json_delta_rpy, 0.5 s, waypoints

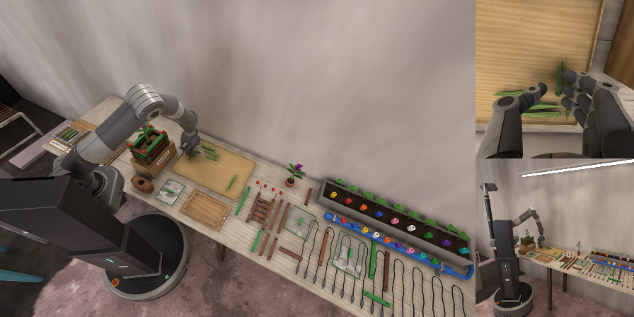R 416 -393 57, 0 0 -100, 54 84 0, 29, tips 0 -27 176, 30 24 179, 0 25 178, -30 25 178. Base. Camera -421 -517 1139, 57 -11 -81, -10 -99 6

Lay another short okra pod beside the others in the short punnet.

{"arm": {"position": {"x": -11.8, "y": -16.9, "z": -18.0}, "rotation": {"roll": -0.1, "pitch": 0.0, "yaw": 0.4}, "thumb": {"thumb_x": 0.0, "thumb_y": -0.1, "thumb_z": 0.0}, "index": {"index_x": 0.0, "index_y": 0.1, "index_z": -0.1}, "middle": {"middle_x": 0.0, "middle_y": 0.1, "middle_z": -0.1}, "ring": {"ring_x": 0.0, "ring_y": -0.5, "ring_z": -0.1}}, "base": {"forward": 0.3, "left": 0.0, "turn_left": 0.0}}
